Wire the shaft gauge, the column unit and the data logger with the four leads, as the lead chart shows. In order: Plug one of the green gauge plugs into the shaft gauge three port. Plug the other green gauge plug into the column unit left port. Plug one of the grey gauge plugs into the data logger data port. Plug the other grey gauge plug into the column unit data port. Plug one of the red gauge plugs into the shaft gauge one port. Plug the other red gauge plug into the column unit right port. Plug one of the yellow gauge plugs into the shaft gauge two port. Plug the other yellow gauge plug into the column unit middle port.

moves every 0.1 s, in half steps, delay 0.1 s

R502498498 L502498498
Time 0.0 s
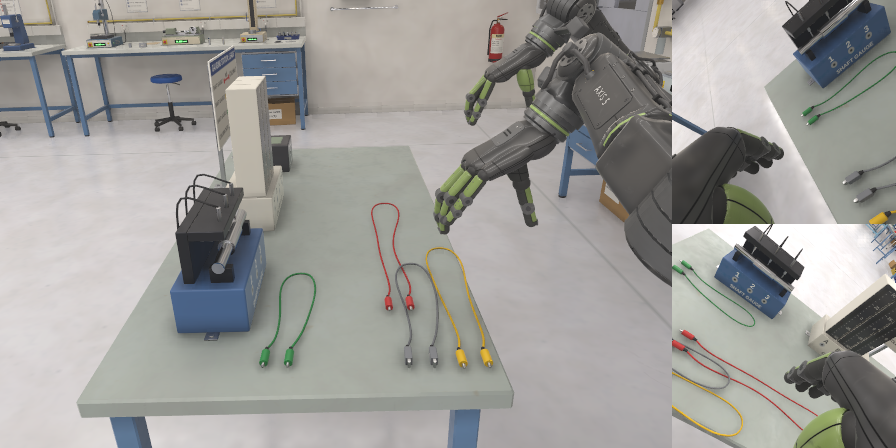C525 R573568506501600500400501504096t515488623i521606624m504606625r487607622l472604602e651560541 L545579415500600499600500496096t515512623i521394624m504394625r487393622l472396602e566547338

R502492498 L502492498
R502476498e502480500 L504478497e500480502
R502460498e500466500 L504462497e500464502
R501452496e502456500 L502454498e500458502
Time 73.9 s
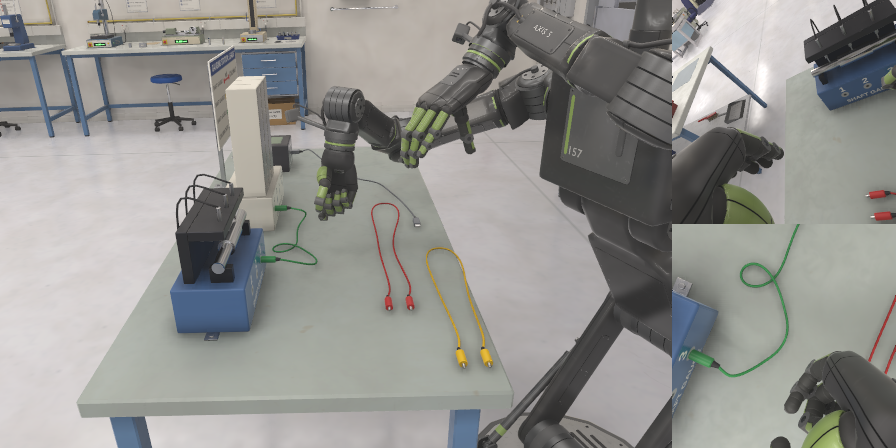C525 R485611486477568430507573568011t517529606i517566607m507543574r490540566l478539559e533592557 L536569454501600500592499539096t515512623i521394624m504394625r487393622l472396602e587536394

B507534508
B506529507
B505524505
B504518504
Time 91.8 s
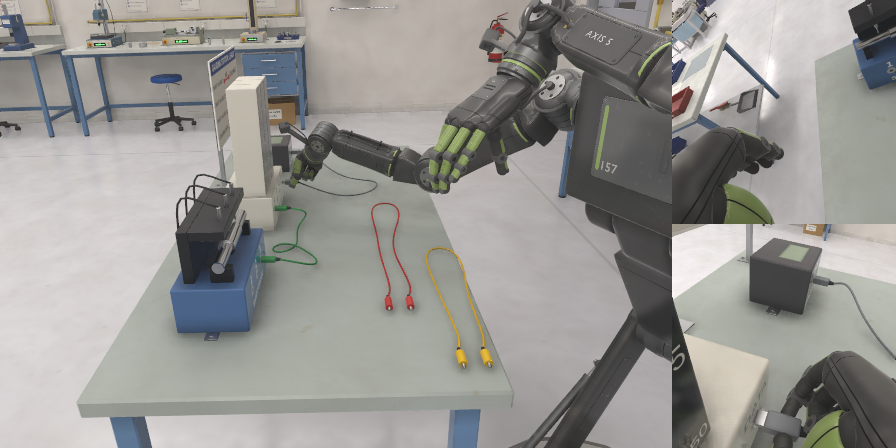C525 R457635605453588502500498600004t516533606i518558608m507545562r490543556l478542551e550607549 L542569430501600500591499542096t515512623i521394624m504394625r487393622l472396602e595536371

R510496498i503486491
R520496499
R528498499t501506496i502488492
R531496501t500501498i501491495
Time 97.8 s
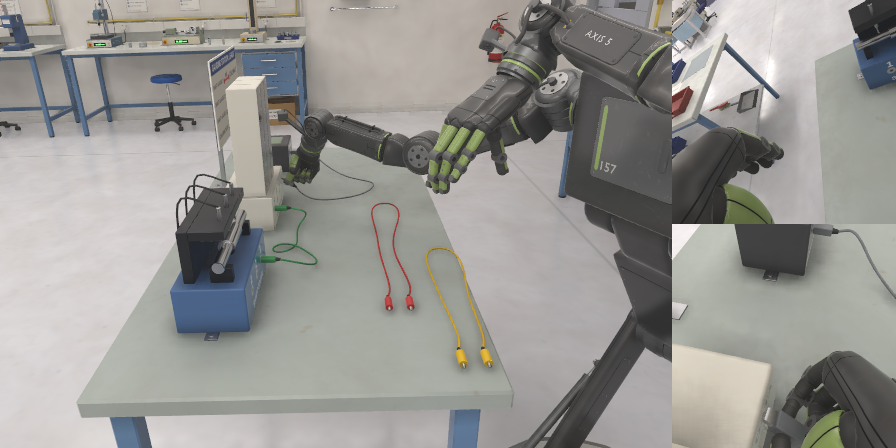C525 R455635604450584479508529595005t518531606i518557608m507545562r490543556l478542551e544597551 L542569430501600500591499542096t515512623i521394624m504394625r487393622l472396602e595536371

hold
R514496500
R524496500
R526498500
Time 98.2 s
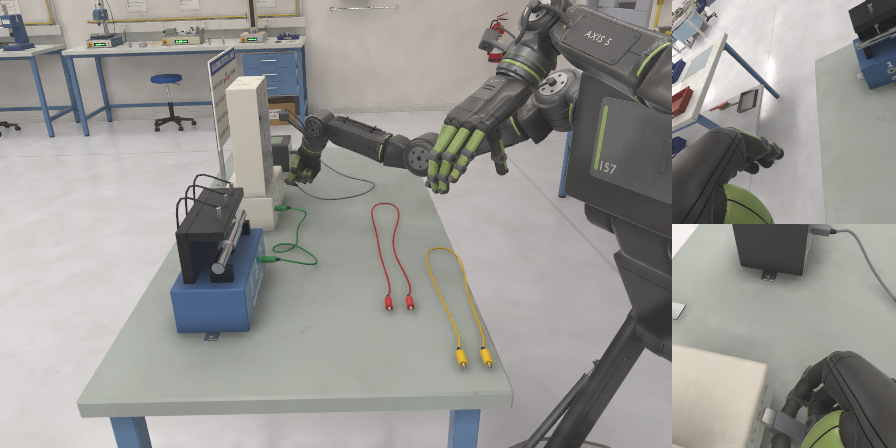C525 R457635604450584479508529595005t518531606i518557608m507545562r490543556l478542551e545598551 L542569430501600500591499542096t515512623i521394624m504394625r487393622l472396602e595536371

R526498500
R518496499
R508496499
hold
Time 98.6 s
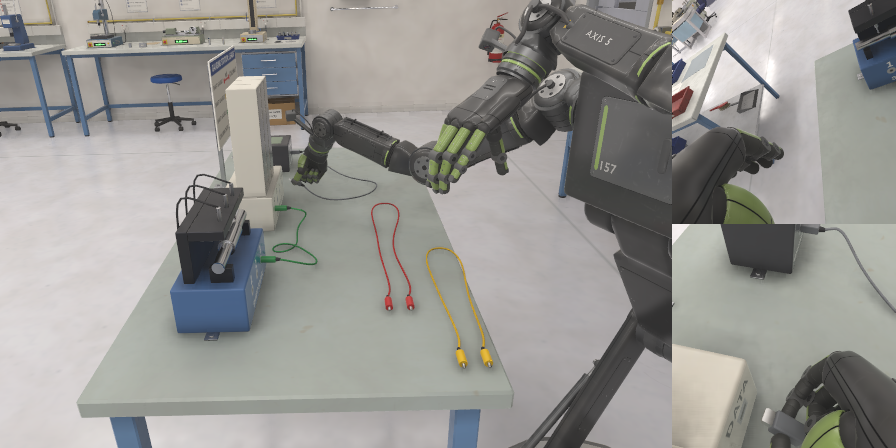C525 R461635604450584479508528595005t518531606i518557608m507545562r490543556l478542551e548603551 L542569430501600499591499542096t515512623i521394624m504394625r487393622l472396602e595536371

hold
R510496500502500502500
R518498501506498501500
R529502501512496498500e525530506
R537504504519494495500
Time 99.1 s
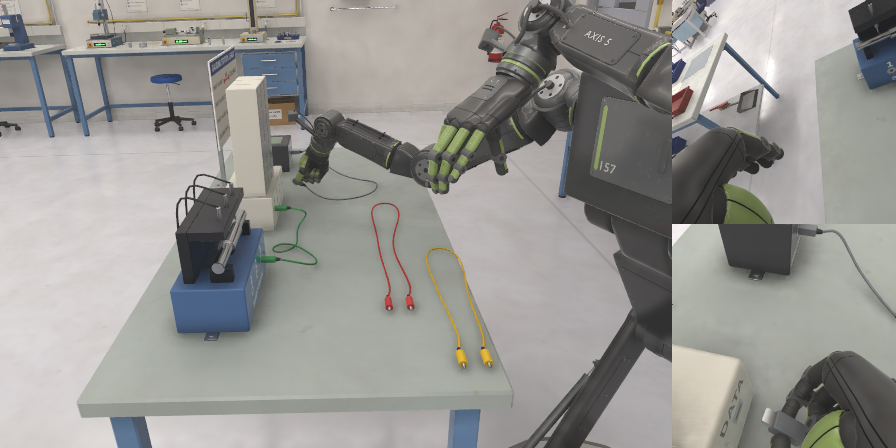C525 R462635604450584481508527596005t518531606i518557608m507545562r490543556l478542551e550605550 L542569430501600500591499542096t515512623i521394624m504394625r487393622l472396602e595536371

R541508505525490494500
R541510505526488496500
R533516505524490496500
R525520504520492497500
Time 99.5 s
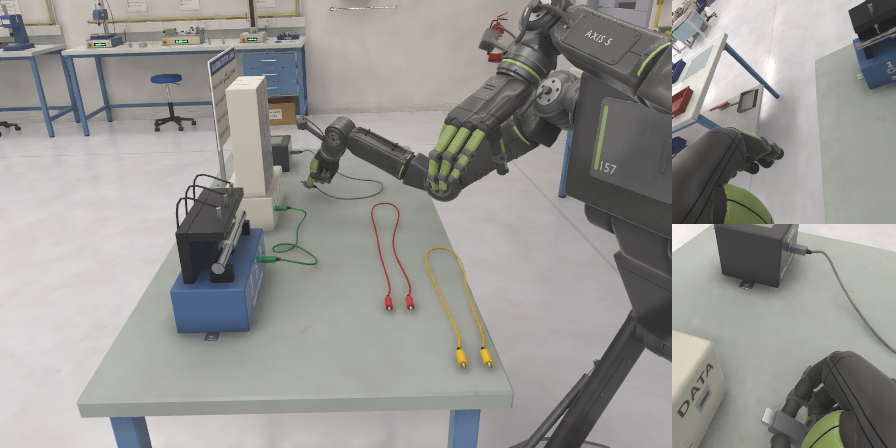C525 R470637605454588492502510599005t518531606i518557608m507545562r490543556l478542551e559614552 L542569430501600500591499542096t515512623i521394624m504394625r487393622l472396602e595536371

R514524502512496498500
R506522499506498499500
R502520498
R504516497
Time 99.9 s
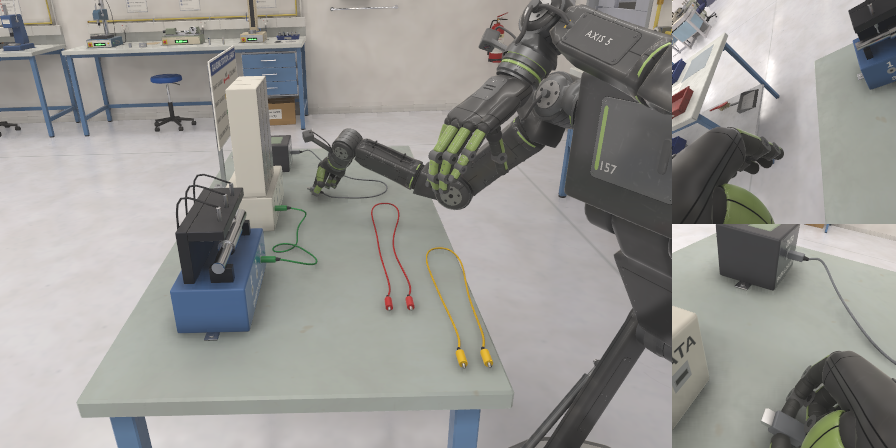C525 R473642606456590499498500600005t518531606i518557608m507545562r490543556l478542551e564619551 L542569430501600500591499542096t515512623i521394624m504394625r487393622l472396602e595536371

R504510499
R504506499
hold
R502500500t500503498
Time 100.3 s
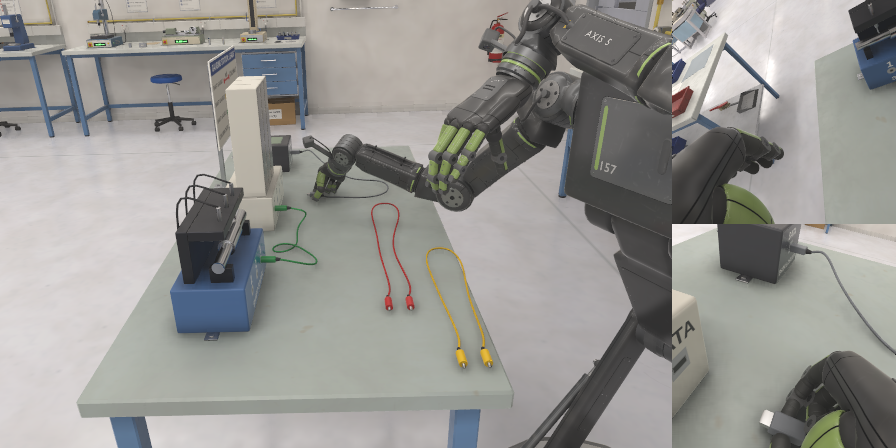C525 R473645606456590499497500600005t518531606i519557608m507545562r490543556l478542551e564619551 L542569430501600500591499542096t515512623i521394624m504394625r487393622l472396602e595536371

R502500500t500505497i502492496
Rt500506496i502491496
Rt500505497i501493497
Rt500501499i500497499
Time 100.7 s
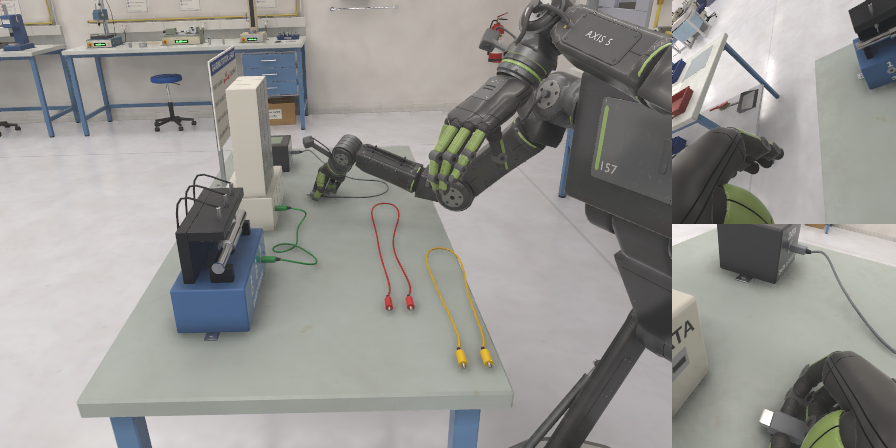C525 R473646606456590499498500600004t518532606i520557608m507545562r490543556l478542551e564619551 L542569430501600500591499542096t515512623i521394624m504394625r487393622l472396602e595536371

Rt500498500i500501500
Rt499496500i499503499
Rt499494500i499505500
Rt499491500i498511500m500499505r500498503l500498504
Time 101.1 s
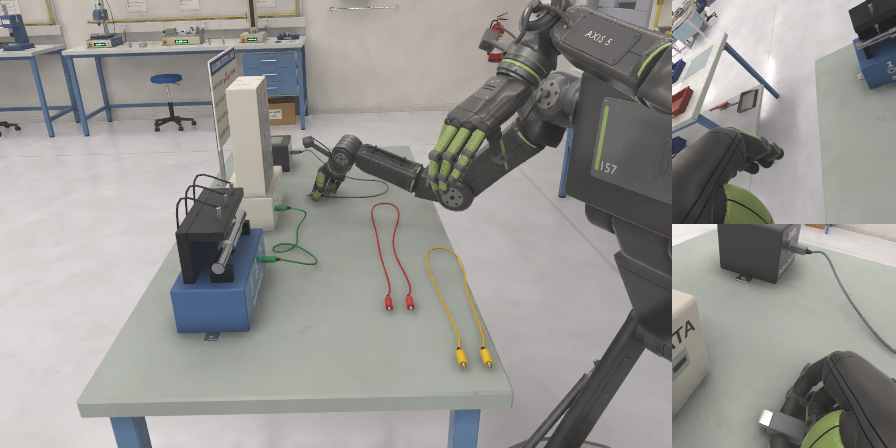C525 R473646606456590499497500600007t518530606i519559607m507545562r490543556l478542551e564619551 L542569430501600500591499542096t515512623i521394624m504394625r487393622l472396602e595536371

Rt498491500i498512500m500499506r500499503l500499503
Ri498510500m500500507r500498506l501498505
Ri498506501m500500506r500499504l501500503
R502494500t499500500i500500501m500500506r500499506l501499505
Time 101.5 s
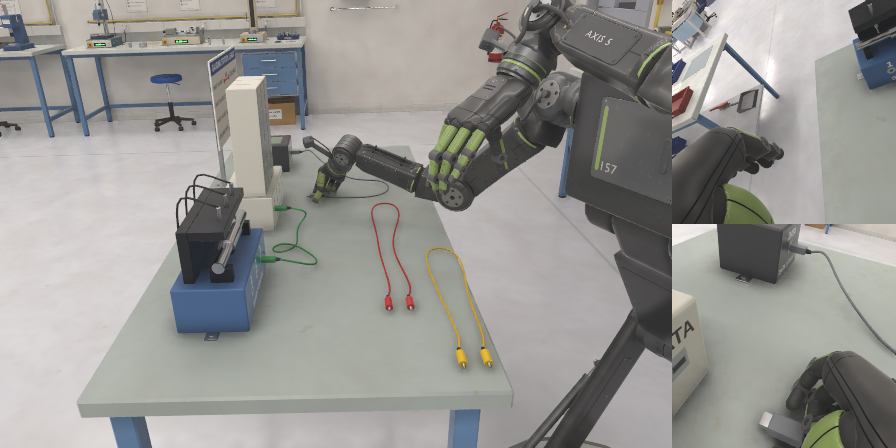C525 R473646606456590499497500600021t517521606i517570606m507544569r490542560l478540554e564619551 L542569430501600500591499542096t515512623i521394624m504394625r487393622l472396602e595536371

R504486499t500507499i501493499m500500501r500500502l500500502
R512476500t501512497i502488496m500500497r500500498l500500498
R526466500t501513497i502488496m500500497r500500497l501500497
R551466500t501510497i501491497m500500497r500500497l501501498
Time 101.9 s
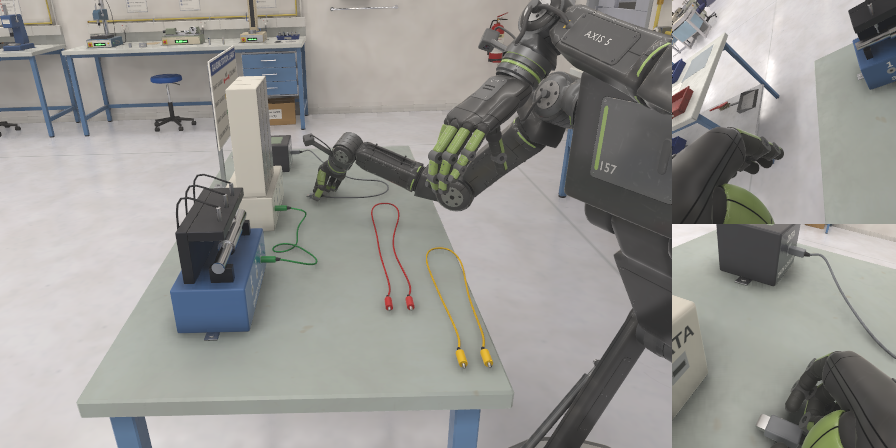C525 R474643606456590499498500600013t517526605i518565605m507544571r490541563l478540557e564619551 L541569430501600499591499542096t515512623i521394624m504394625r487393622l472396602e595536371

R571468502t500495502i498508504m499500502r500500502l500500502
R582474503m499501503r500500502l500500502
R582480503t500492503
R563486502m500500502r500500502l500500502e542516507
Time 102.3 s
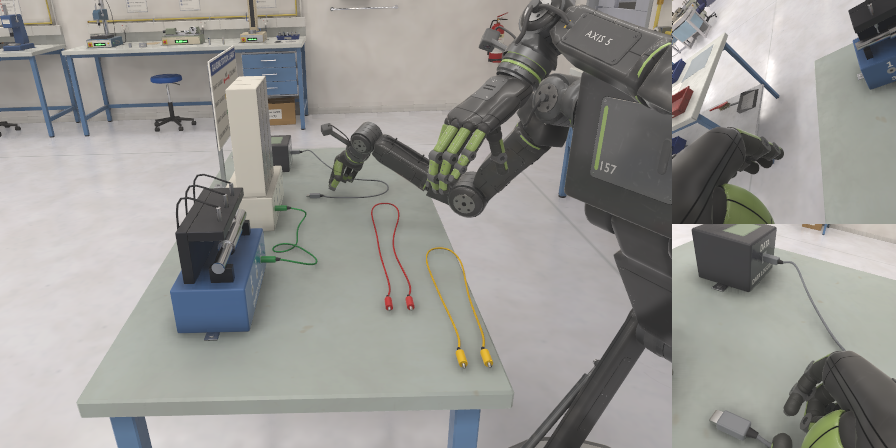C525 R487637606456590499498500600011t517529605i517566607m506544571r490541563l479540557e574625552 L542569430501600500591499542096t515512623i521394624m504394625r487393622l472396602e595536371

R541490501
R520494501m500500501r500500502
R508496499m500500501l500499501
hold
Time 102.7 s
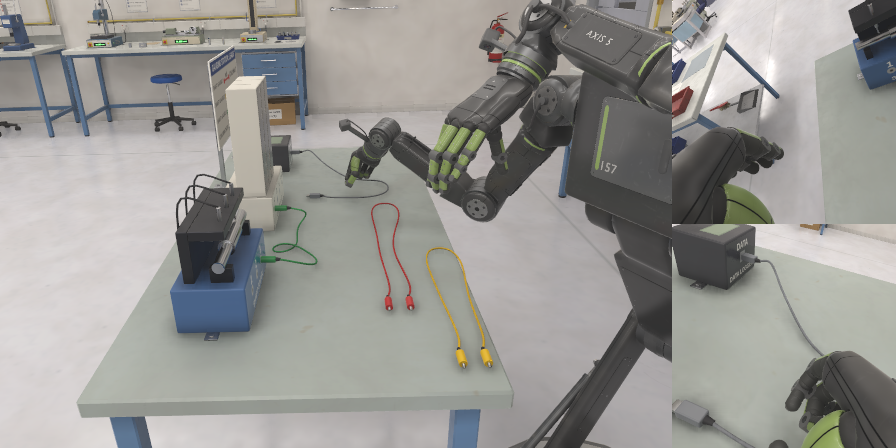C525 R497635606456590499497500600015t517526606i517569608m506544573r490541565l478540559e581628553 L542569430501600499591499542096t515512623i521394624m504394625r487393622l472396602e595536371

hold
R491500497
R479502497500502500500
R457510495500504498500
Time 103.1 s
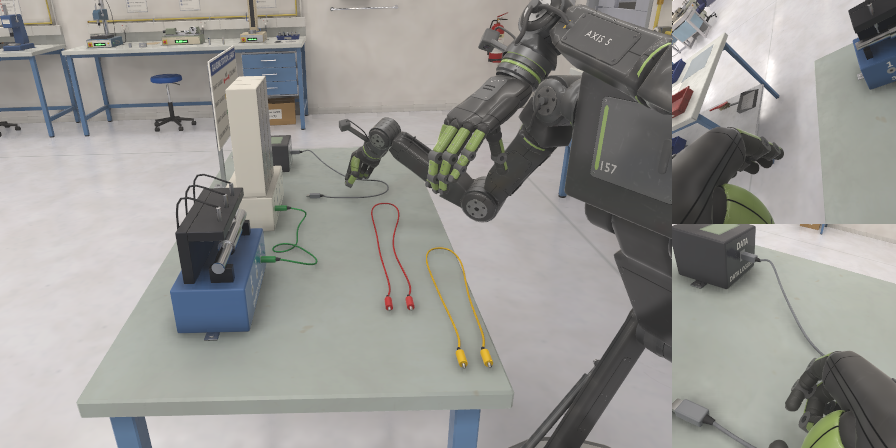C525 R496635606456590499497500600015t517526606i517569608m506544574r490541566l478539560e580628553 L542569430501600500591499542096t515512623i521394624m504394625r487393622l472396602e595536371

R436516492500504498500
R430520493500504500500
R434522495500504502500
R452524494
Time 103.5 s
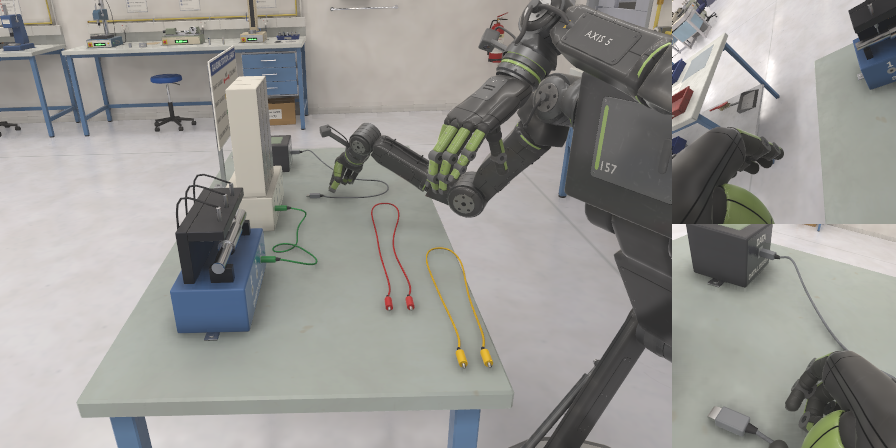C525 R483639606457590500500500600015t517526606i517569608m506544574r490541566l478539560e570623551 L541569430501600499591499542096t515512623i521394624m504394625r487393622l472396602e595536371

R471522497500502500500
R488518498
R498512498
R502508498
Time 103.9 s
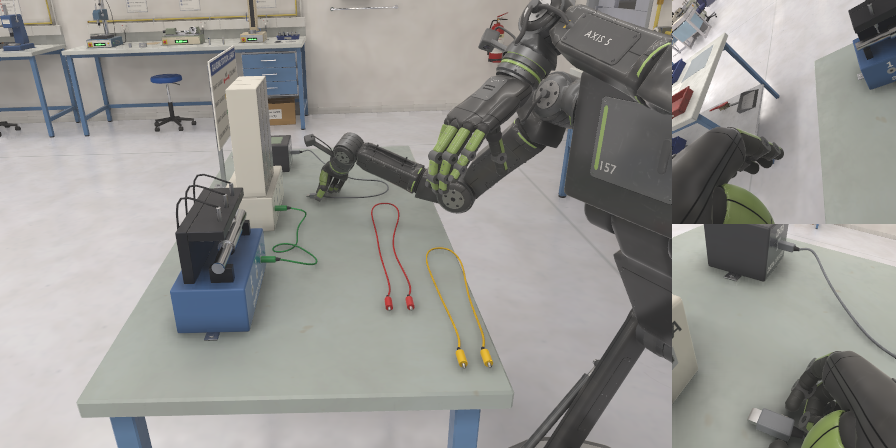C525 R475645605457590500502500600015t517526606i517569608m506544574r490541566l478539560e565620550 L542569430501600500591499542096t515512623i521394624m504394625r487393622l472396602e595536371

R502508498
hold
hold
Rt500505500i500496501
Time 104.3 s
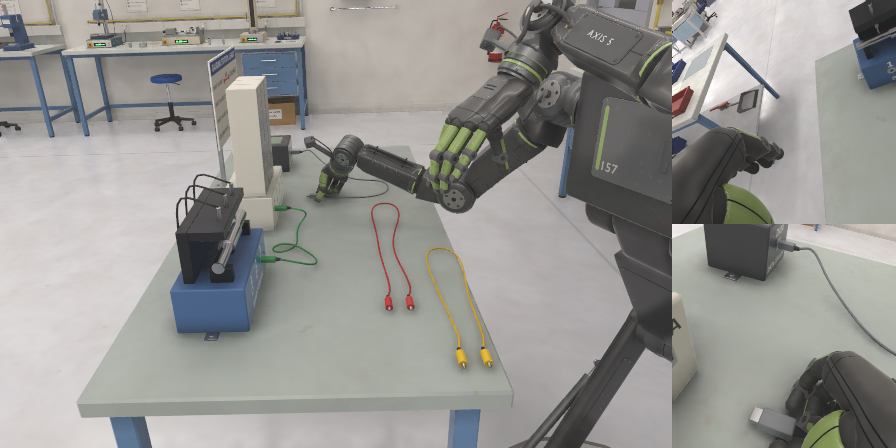C525 R475645605456590501502500600015t517526606i517568607m506544574r490541566l478539560e565620550 L542568430501600500591499542096t515512623i521394624m504394625r487393622l472396602e595536371

hold
R504506497
R505504495i500496501
Rt500501500
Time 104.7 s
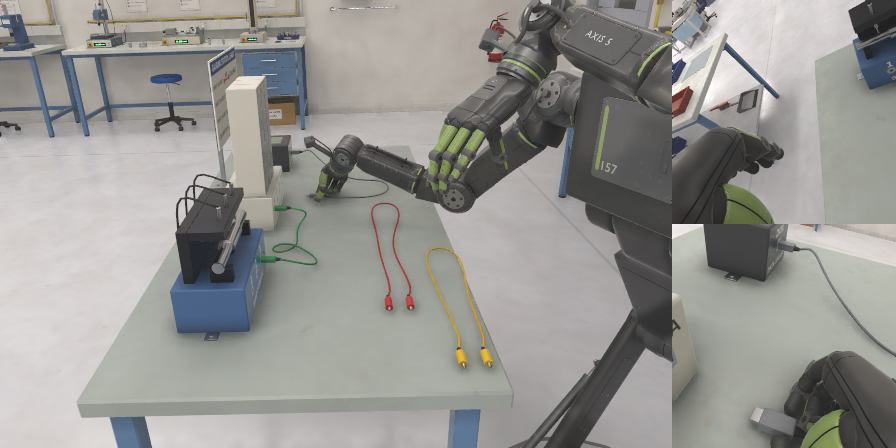C525 R475645606456590501502500600009t518530606i518565607m506544574r490541566l478539560e565620550 L542569430501600499591499542096t515512623i521394624m504394625r487393622l472396602e595536371

R505502495t500502500i501496500
Rt500503500i501496500
R506500497t500503500i500496500
R506500497t500499500i499500500
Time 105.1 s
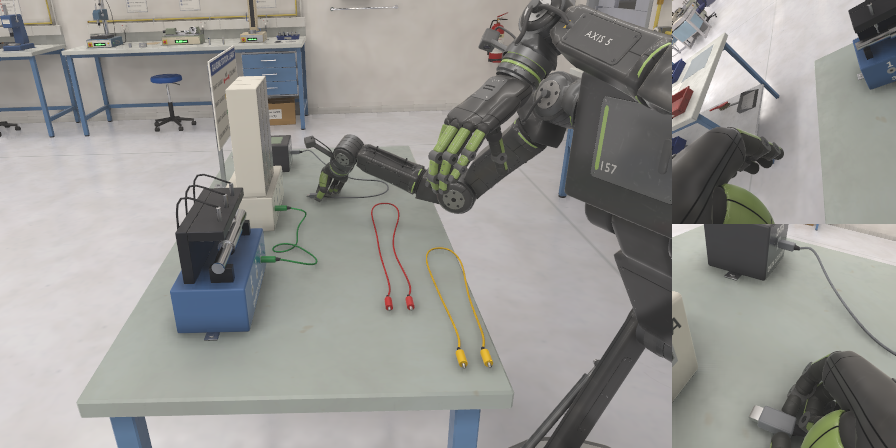C525 R475645605457590501502500600005t518532606i519561607m506544574r490541566l478539560e565620550 L542569430501600500591499542096t515512623i521394624m504394625r487393622l472396602e595536371

Rt500502498i500498498m500500499r500500499l501501499
Rt501505496i501495497m500500497r500500497l501501497
Rt501507497i501494498
Ri501493498m500500497r500500497l501500497
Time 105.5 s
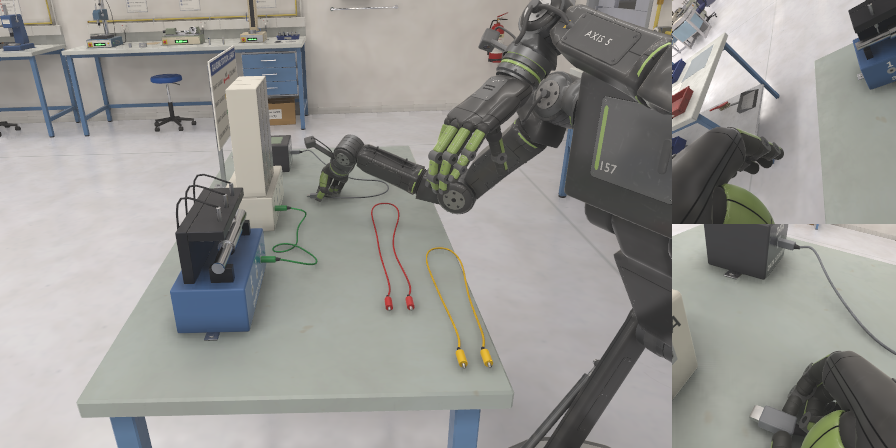C525 R476646605457590501502500600004t518533605i518560606m506544572r490541564l479540558e565621550 L542569430501600500591499542096t515512623i521394624m504394625r487393622l472396602e595536371

R502496500t500508497i501492497m500500497r500500497
R502492500t501512495i502489495m500500497l500500498
R500484498500498502500t501510495i502491495m500500497r500500497l500500498
R494472499t500507497i501493497m500500497l500500498
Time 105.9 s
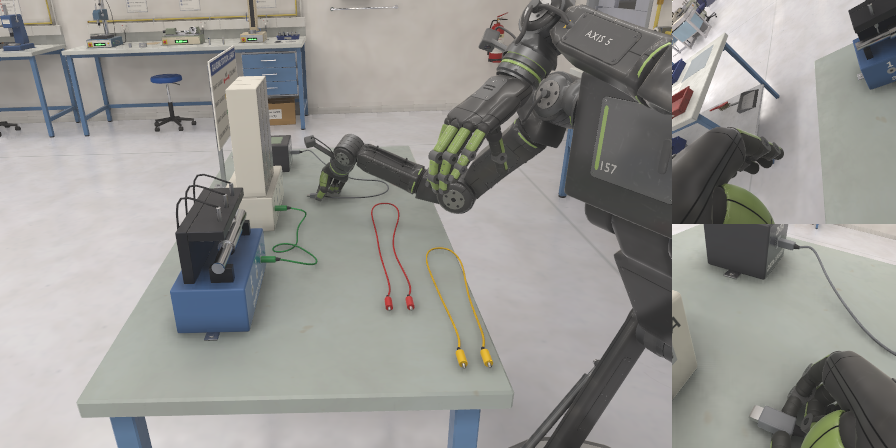C525 R476645605457590500502500600004t518533606i518560607m506544568r490541561l479540555e565620550 L542569430501600500591499542096t515512623i521394624m504394625r487393622l472396602e595536371

R488464500500496502500t500506498i501494498m500500497r500501497l500501498
R478462500m500500497l500501498
R469466497500496500500t500506497r499501498l500501498
R465474498500496500500m500501498
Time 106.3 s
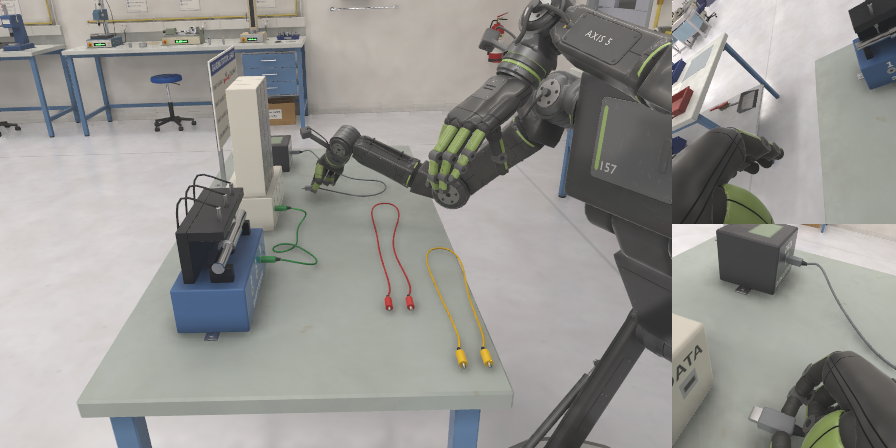C525 R471638605456590500499500600004t518533607i518560608m506544564r490541557l479541552e562618550 L542569430501600500591499542096t515512623i521394624m504394625r487393622l472396602e595536371

R467480497
R477486498500498502500r500501499l500501499
R488492498
hold
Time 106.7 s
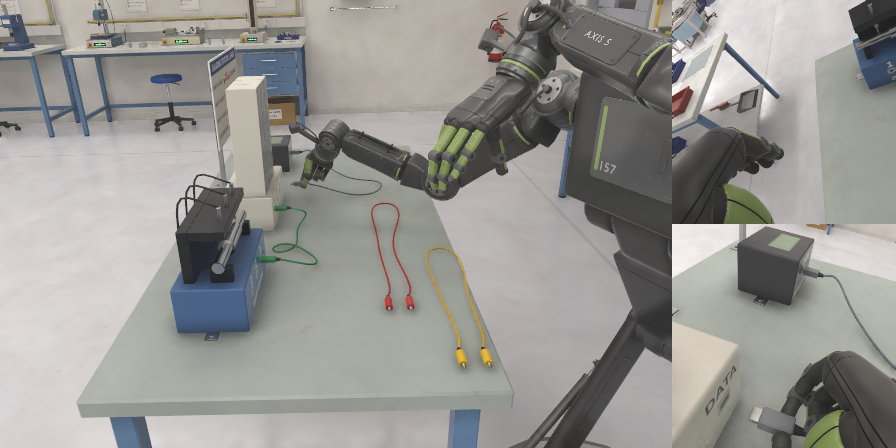C525 R465636605456590499497500600004t517533606i518560608m506545563r490542556l478542551e556612551 L541569430501600500591499542096t515512623i521394624m504394625r487393622l472396602e595536371

hold
hold
R498496498
R494496499502502500500
R489494498504502501500
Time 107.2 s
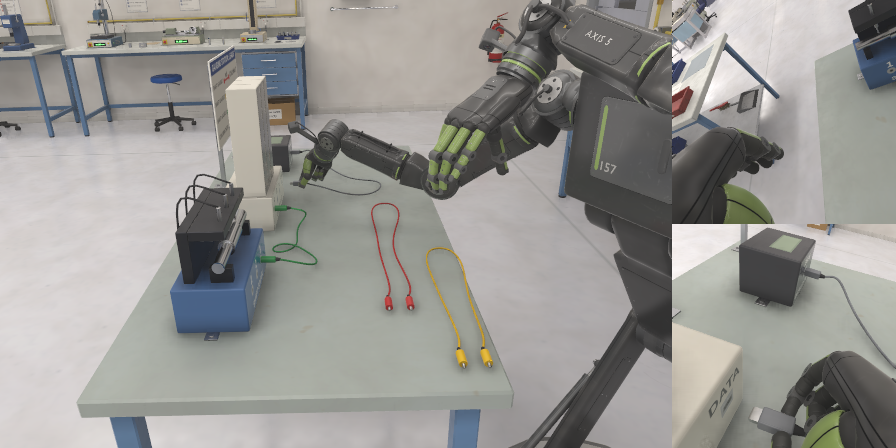C525 R464636605456590499497500600004t517533606i518560608m506545563r490542556l478542551e555611551 L542569430501600499591499542096t515512623i521394624m504394625r487393622l472396602e595536371

R488496498504502501500
R488496498
R489494498502502500500
R493496497
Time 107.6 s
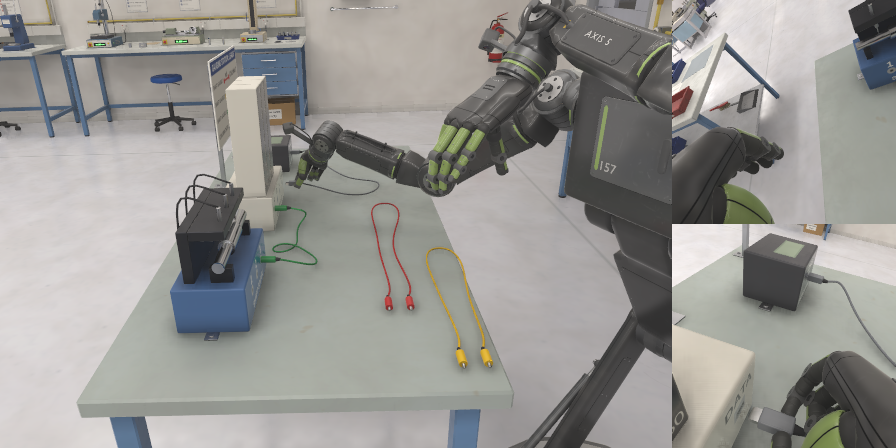C525 R461635605456590502499498600004t517533606i518560608m506545563r490542556l478542551e552609550 L542569430501600500591499542096t515512623i521394624m504394625r487393622l472396602e595536371

R498496498
hold
hold
hold
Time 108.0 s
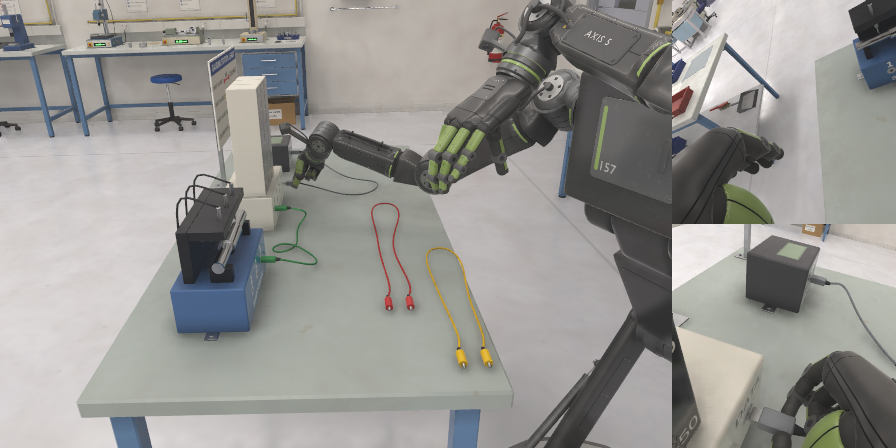C525 R459635605456590502499497600004t517533606i518560608m506545563r490542556l478542551e551608550 L542569430501600500591499542096t515512623i521394624m504394625r487393622l472396602e595536371

R502498500
R500498500
hold
R500494498
R500496498
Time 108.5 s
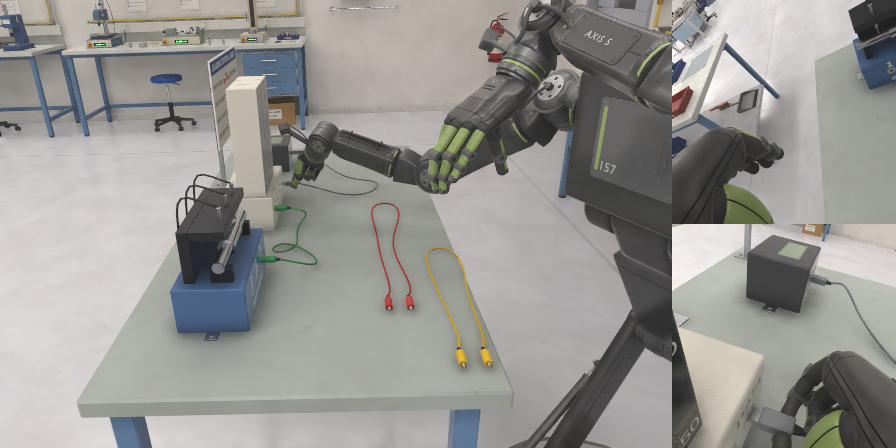C525 R459635605456590502499497600004t517533606i518560608m506545563r490542556l478542551e551607550 L542569430501600500591499542096t515512623i521394624m504394625r487393622l472396602e595536371

R500496498
R498496498
hold
Rt502507497i501493496r500501500
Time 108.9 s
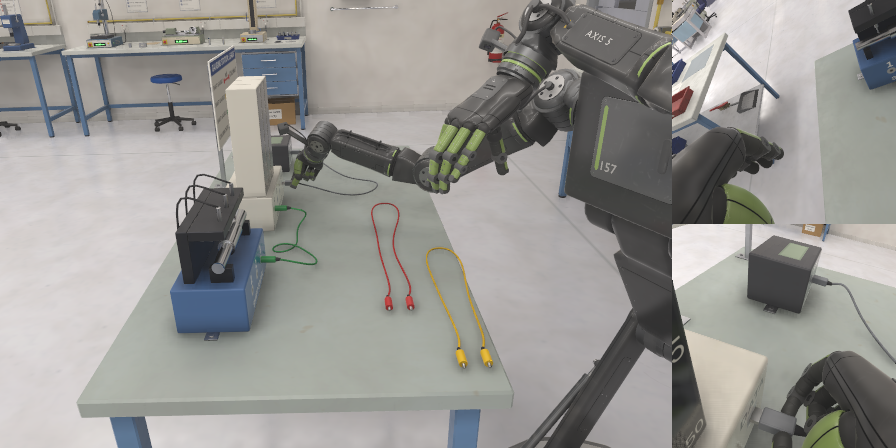C525 R458635605456590502500497600004t517533606i518560608m506545563r490542556l478542551e550607549 L542569430501600500591499542096t515512623i521394624m504394625r487393622l472396602e595536371

R500496498t502508497i501491495
Rt502509496i502490494
Rt502511495i502489494
Rt502512494i502488493
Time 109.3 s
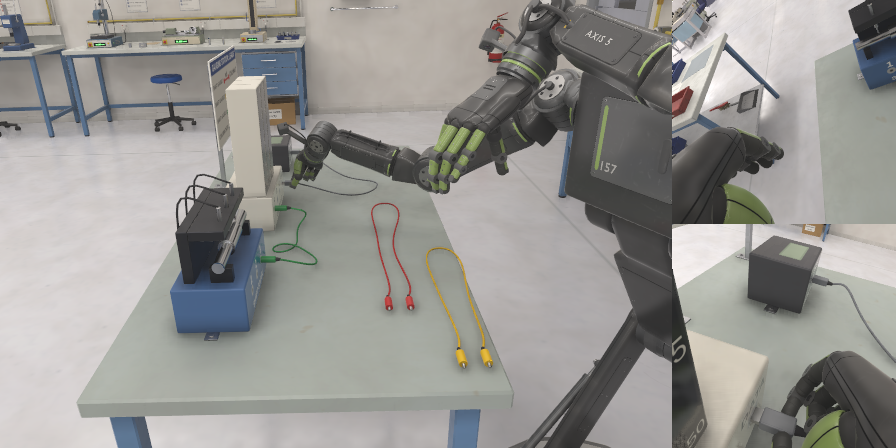C525 R458635605456590502499497600004t517533606i518560608m506545563r490543556l478542551e550606549 L542569430501600500591499542096t515512623i521394624m504394625r487393622l472396602e595536371

Rt503513494
hold
Rt502513494
hold
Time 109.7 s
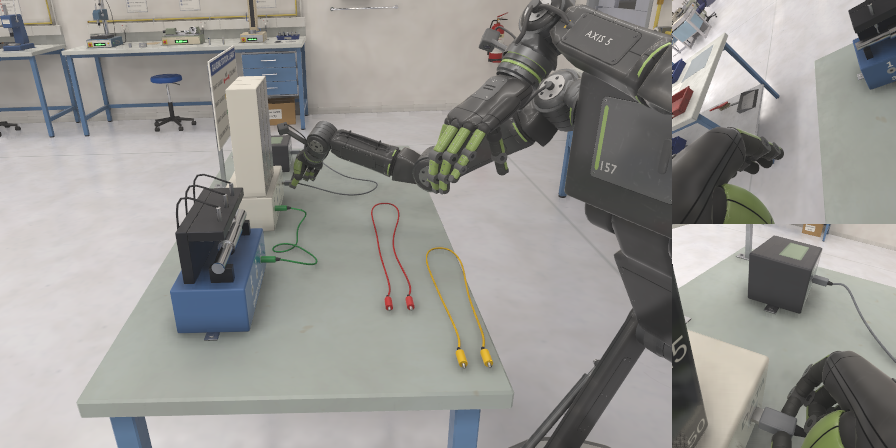C525 R458635605456590502499497600004t517533606i518560608m506545563r490543556l478542551e550606549 L542569430501600500591499542096t515512623i521394624m504394625r487393622l472396602e595536371

hold
hold
R498496498502500502500
R496496499504500501500
R495496497500500500500
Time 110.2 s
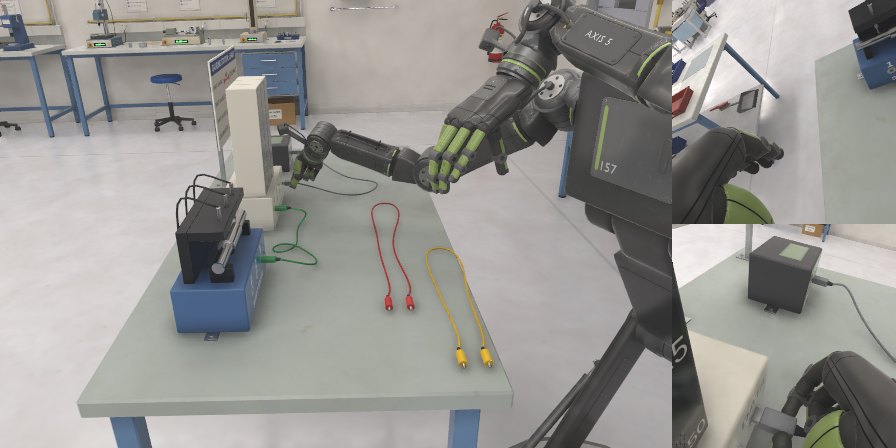C525 R458635605456590503500496600004t517533606i518560608m506545563r490543556l478542551e550606549 L542569430501600500591499542096t515512623i521394624m504394625r487393622l472396602e595536371

R495496497494500501500
R496496499498500500500i503487492
R498496500504500501500
R498494498
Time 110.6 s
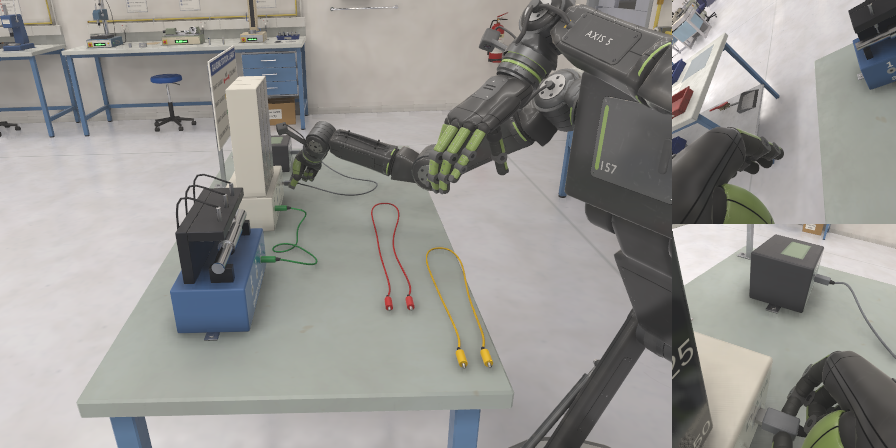C525 R457636605456590502500497600004t516533606i518559607m506545563r490543556l478542551e549605549 L542569430501600500591499542096t515512623i521394624m504394625r487393622l472396602e595536371

R497494496500500500500
hold
hold
R499496496500506500500t505516492i500484491
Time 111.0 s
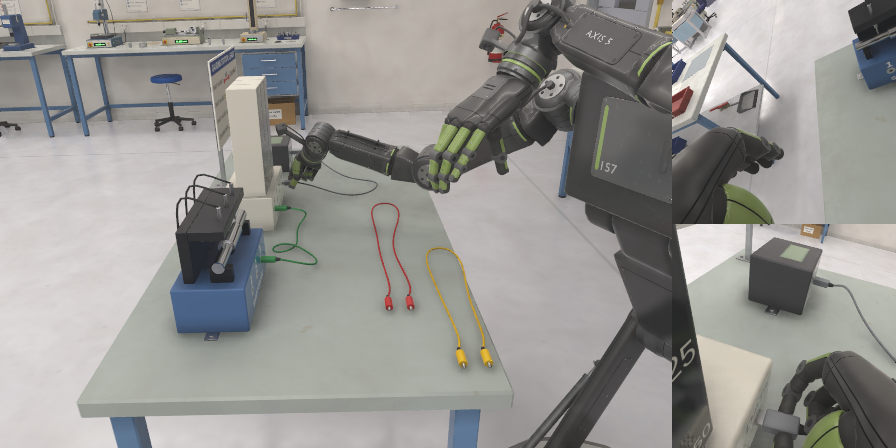C525 R457635605456590503500496600003t516534606i522559607m506545563r490543556l478542551e549605549 L542568430501600499591499542096t515512623i521394624m504394625r487393622l472396602e595536371

R499496494500512500500t506525484i502477483m500500501l500500501
R499496494498514500500t507528481i504474480
R500496498498512500500t506529479i506474479
R500496500498508500500m500500499l501500500
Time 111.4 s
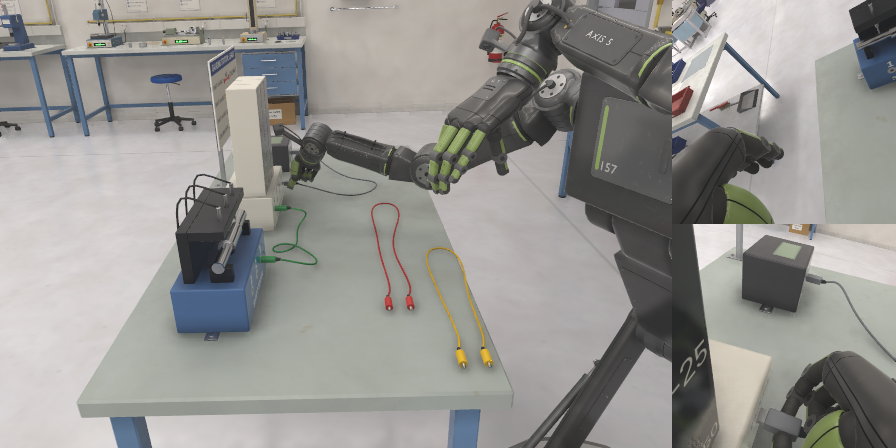C525 R457635604456590506507497600004t517533607i518559608m506545563r490543556l478542551e547604548 L542569429501600500591499542096t515512623i521394624m504394625r487393622l472396602e595536371

hold
hold
hold
hold
R498496500498504500500
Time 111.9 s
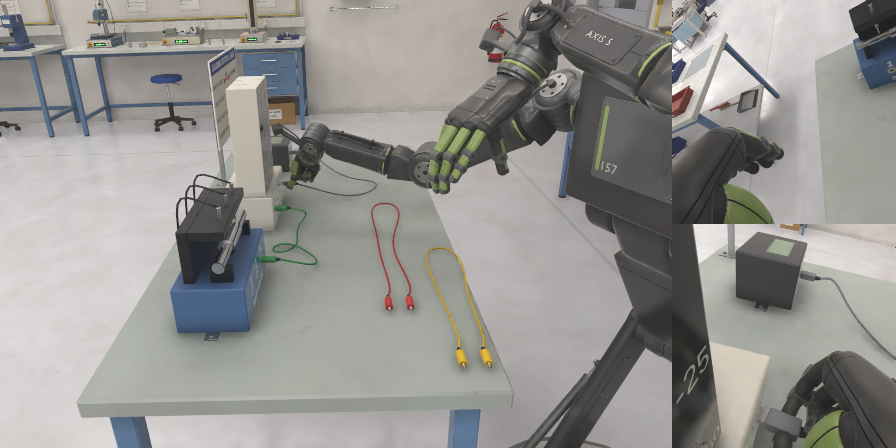C525 R457635604456590506510498599003t517534607i518560608m506545562r490543556l478542551e547603547 L542569430501600500591499542096t515512623i521394624m504394625r487393622l472396602e595536371

R496496499496506501500
R496494501500504500500
R496494501504502501500
R496494501506502501500
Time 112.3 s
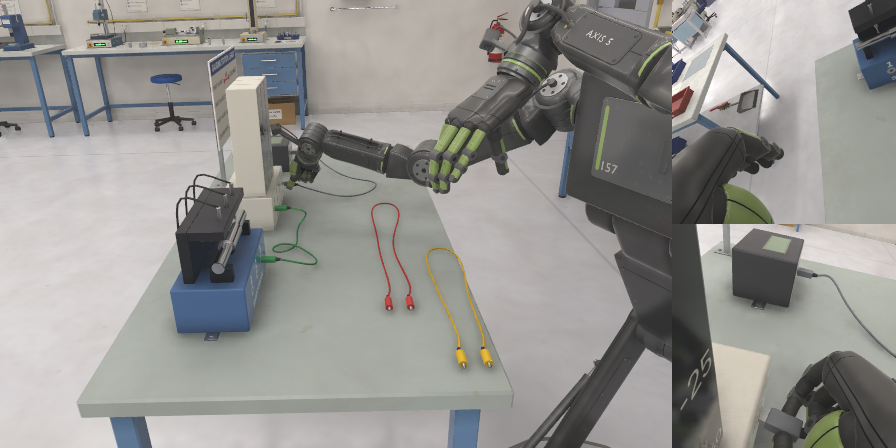C525 R457636604457590507513498599003t516534607i518559608m506545562r490543556l478542551e546602547 L542569430501600499591500542096t515512623i521394624m504394625r487393622l472396602e595536371

R494494501506500501500
R494492503500500502500
R496492503496500501500
hold
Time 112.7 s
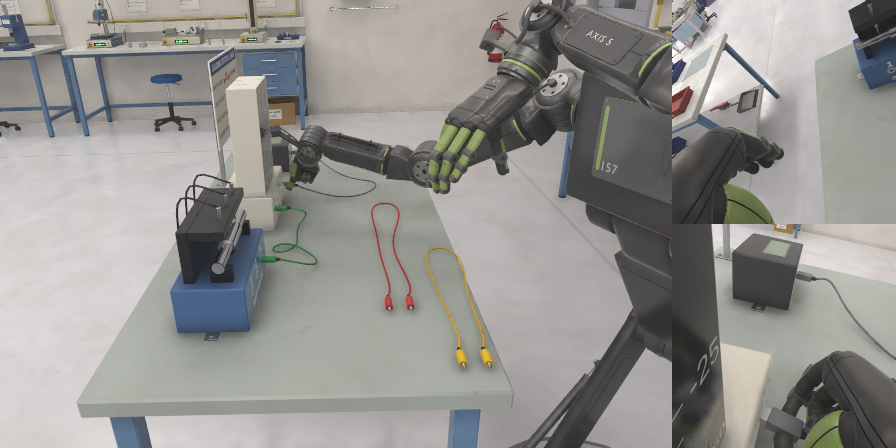C525 R456636604456590509513496599003t516534606i518560608m506545562r490543556l478542551e546602547 L542569430501600500591499542096t515512623i521394624m504394625r487393622l472396602e595536371

hold
R500494502500494502500
R501492504498488502500
R501490506498484502500
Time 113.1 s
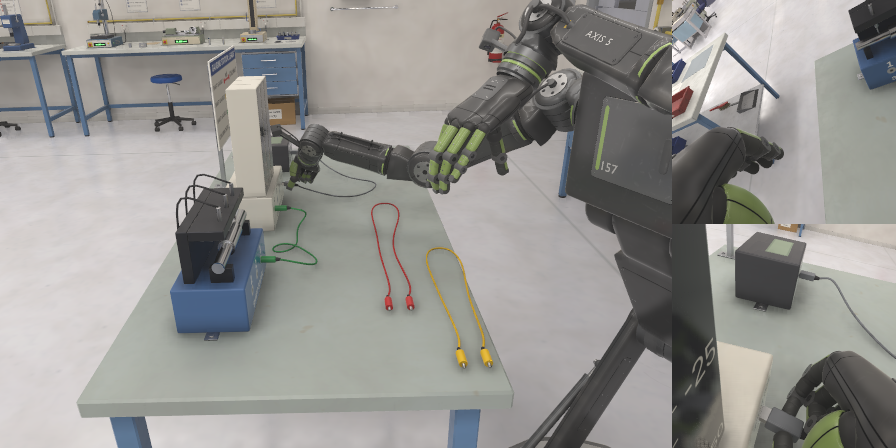C525 R457636604456590507510497599003t516534606i518560608m506545562r490543556l478542551e546603547 L542569430501600500591499542096t515512623i521394624m504394625r487393622l472396602e595536371

R501490506500484502500
R501490504500488502500
R500490502500492500500
hold
